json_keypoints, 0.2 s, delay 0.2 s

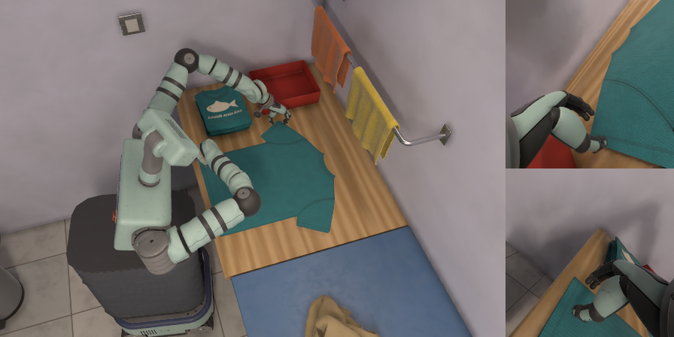R 269 245 836, 0 0 -100, -9 100 0, 40, tips 13 13 104, 17 66 105, 4 65 105. L 589 405 837, 0 0 -100, -100 3 0, 39, tips 13 -14 104, 18 -65 105, 4 -65 105. Base. Camera 344 -817 2265, 6 57 -82, 99 -11 0
{"right": {"points": [268.9, 244.8, 956.0, 271.3, 215.4, 835.9, 266.0, 275.0, 836.1], "thumb": [12.7, 13.1, 104.1], "index": [17.3, 65.8, 105.1], "middle": [3.6, 65.4, 105.1]}, "left": {"points": [588.7, 405.7, 956.8, 559.4, 406.3, 836.7, 618.6, 404.6, 836.8], "thumb": [12.8, -13.6, 104.4], "index": [17.8, -65.4, 105.4], "middle": [3.7, -65.5, 105.3]}, "base": [0.0, 0.0, 0.000]}

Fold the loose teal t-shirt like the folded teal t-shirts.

{"right": {"points": [268.6, 244.7, 940.0, 271.2, 215.4, 819.9, 265.9, 275.0, 820.1], "thumb": [12.8, 12.9, 104.1], "index": [17.3, 66.2, 105.0], "middle": [3.6, 65.0, 105.1]}, "left": {"points": [589.7, 406.4, 940.6, 560.1, 407.1, 820.6, 619.8, 405.5, 820.7], "thumb": [12.9, -13.3, 104.4], "index": [17.7, -65.6, 105.4], "middle": [3.7, -65.7, 105.3]}}
